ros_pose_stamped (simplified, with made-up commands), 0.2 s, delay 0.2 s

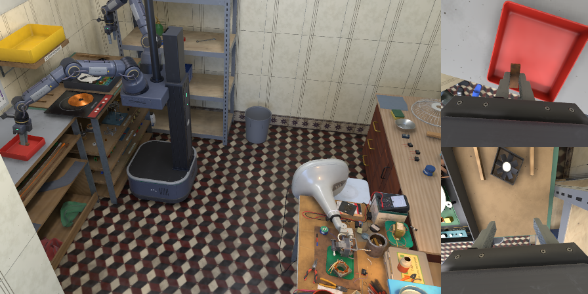R 455 -426 198, 0 2 -100, 1 -100 -2, 72. L 495 699 79, 13 16 -98, 16 -98 -14, 17. Base. Camera -837 2081 1316, 14 -77 -62, -98 -19 1
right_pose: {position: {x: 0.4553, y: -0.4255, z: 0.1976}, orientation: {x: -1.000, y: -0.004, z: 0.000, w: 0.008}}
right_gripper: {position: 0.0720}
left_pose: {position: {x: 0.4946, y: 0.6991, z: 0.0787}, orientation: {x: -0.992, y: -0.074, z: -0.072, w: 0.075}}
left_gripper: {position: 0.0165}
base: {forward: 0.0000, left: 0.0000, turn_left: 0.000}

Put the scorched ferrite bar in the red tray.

right_pose: {position: {x: 0.4554, y: -0.4253, z: 0.1976}, orientation: {x: -1.000, y: -0.004, z: 0.001, w: 0.008}}
left_pose: {position: {x: 0.4945, y: 0.7233, z: 0.0789}, orientation: {x: -0.991, y: -0.087, z: -0.074, w: 0.074}}
left_gripper: {position: 0.0003}
base: {forward: 0.0002, left: 0.0000, turn_left: 0.000}
